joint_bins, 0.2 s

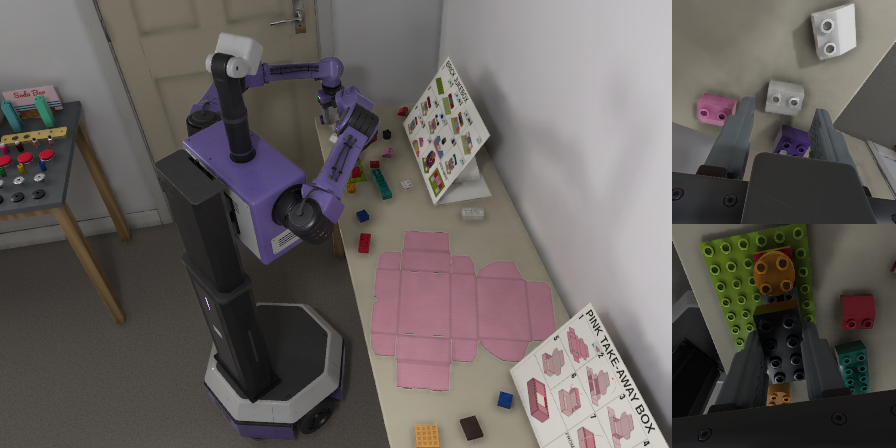R joints 118 -15 45 69 122 71 -22, 499 93 72, 0 -1 -100, 87 -50 0, 30. L joints 83 47 91 77 -62 -102 -44, 590 298 45, 0 0 -100, -96 27 0, 48. Torso joints 682. Base. Camera -523 -1130 1479, 41 53 -74, 76 -65 -5

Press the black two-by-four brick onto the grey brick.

127 128 128 127 127 129 128 0 128 128 128 127 128 128 127 131 128 128 128 128
